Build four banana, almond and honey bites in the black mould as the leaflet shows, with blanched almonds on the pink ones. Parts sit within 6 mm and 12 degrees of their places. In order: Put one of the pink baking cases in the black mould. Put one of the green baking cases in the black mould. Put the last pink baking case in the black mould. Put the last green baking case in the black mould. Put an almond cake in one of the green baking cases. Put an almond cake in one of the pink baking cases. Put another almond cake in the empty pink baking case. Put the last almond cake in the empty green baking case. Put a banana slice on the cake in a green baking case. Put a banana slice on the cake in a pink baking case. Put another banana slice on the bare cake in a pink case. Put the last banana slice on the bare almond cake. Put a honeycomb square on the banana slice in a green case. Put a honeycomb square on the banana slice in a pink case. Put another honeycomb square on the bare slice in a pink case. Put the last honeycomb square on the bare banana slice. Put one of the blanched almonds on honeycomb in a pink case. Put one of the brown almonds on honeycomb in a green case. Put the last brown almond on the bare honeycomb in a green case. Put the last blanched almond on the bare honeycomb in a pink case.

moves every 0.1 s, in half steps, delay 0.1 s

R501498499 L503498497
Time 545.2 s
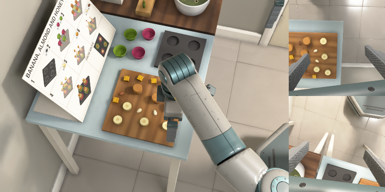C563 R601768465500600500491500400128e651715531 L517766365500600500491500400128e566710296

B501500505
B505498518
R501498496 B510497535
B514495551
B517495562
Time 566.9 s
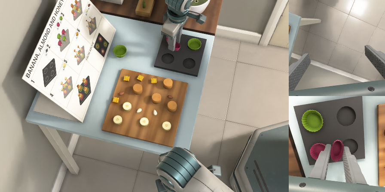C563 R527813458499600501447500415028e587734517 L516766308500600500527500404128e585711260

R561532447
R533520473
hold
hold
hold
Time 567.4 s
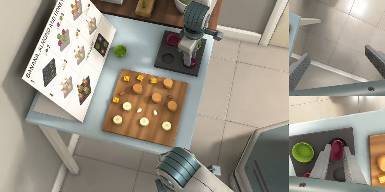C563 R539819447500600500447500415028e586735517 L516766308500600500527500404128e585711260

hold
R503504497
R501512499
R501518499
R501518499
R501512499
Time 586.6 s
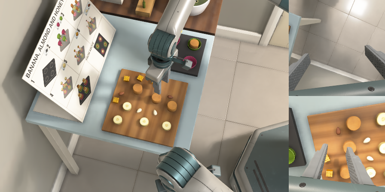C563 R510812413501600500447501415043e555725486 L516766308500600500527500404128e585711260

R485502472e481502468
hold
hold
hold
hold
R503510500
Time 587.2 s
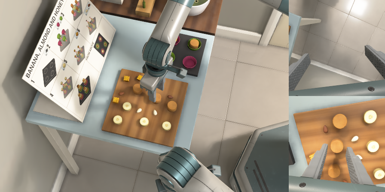C563 R507812408500600500447500415043e551725479 L516766308500600500527500404128e585711260

R503522500
R503532500
R501534499
R501528499
R503520500
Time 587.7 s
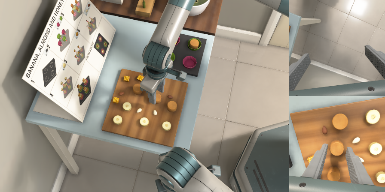C563 R507817408500600500447500415043e550727479 L516766308500600500527500404128e585711260

hold
R503502500
hold
R501498499501500501497
R501498499501500501496
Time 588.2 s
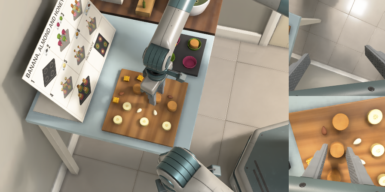C563 R507819408500600500447500415041e550728479 L516766308500600500527500404128e585711260

hold
R503498500500500500497
hold
R503498500500500500497
hold
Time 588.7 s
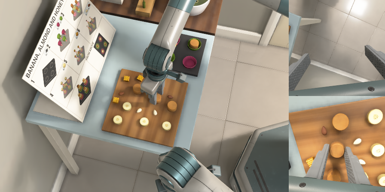C563 R507820408500600500447500415034e550728478 L516766308500600500527500404128e585711260

hold
R501498499500500500497
hold
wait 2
R504498498500500500497
R504498498500500500496
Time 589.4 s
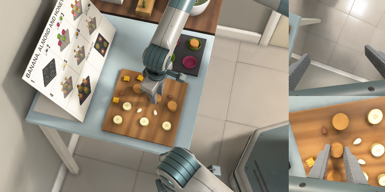C563 R507820408500600500447500415031e550728478 L516766308500600500527500404128e585711260

R504498498500500500508
hold
R501498499500500500508
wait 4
R503480503
R505462510
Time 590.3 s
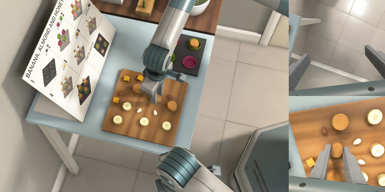C563 R507820408500600500447500415028e550728478 L516766308500600500527500404128e585711260

R511442535
R521432566
R533432608
R541440640e586492610
R548462660e600504618
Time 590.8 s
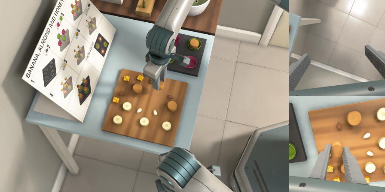C563 R510808420500600500447500415028e556725487 L516766308500600500527500404128e585711260

R548484668e606516613
R549510670
R549530670
R549546661
R543552647
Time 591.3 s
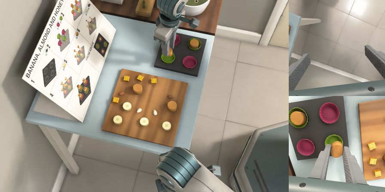C563 R519808454500600499447499415028e579729511 L516766308500600500527500404128e585711260

R533546611
R521536571
R511520535
hold
hold
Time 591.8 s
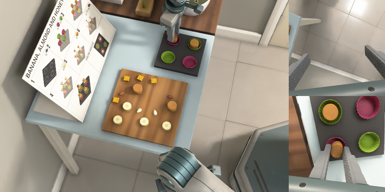C563 R524816473500600500447500415028e593737521 L516766308500600500527500404128e585711260

hold
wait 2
R503504497
R503512497
R501516499
R501516499
